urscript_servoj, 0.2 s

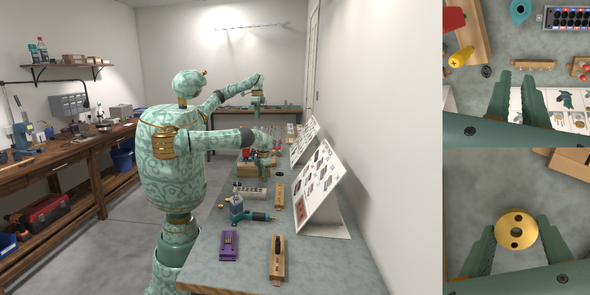R joints 98 -20 -111 60 126 -86 77, 435 152 38, 1 -1 -100, 46 -89 2, 48. L joints 148 70 -116 103 164 -139 68, 403 407 326, 0 0 -100, 30 96 0, 14. Torso joints 323. Base. Camera 419 -1145 613, -15 94 -29, 99 14 -4
servoj([1.7057, -0.3510, -1.9433, 1.0526, 2.1912, -1.4993, 1.3357]) # right
rq_move(144) # right
servoj([2.5862, 1.2304, -2.0172, 1.7978, 2.8550, -2.4194, 1.1839]) # left
rq_move(222) # left
set_torso([0.323])
set_base([0.000, 0.000, 0.0000])

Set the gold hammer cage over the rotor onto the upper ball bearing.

servoj([1.7588, -0.3284, -1.8965, 1.0997, 2.2269, -1.5521, 1.2957]) # right
rq_move(168) # right
servoj([2.5871, 1.2307, -2.0175, 1.7991, 2.8556, -2.4196, 1.1851]) # left
set_base([0.000, 0.000, -0.0002])
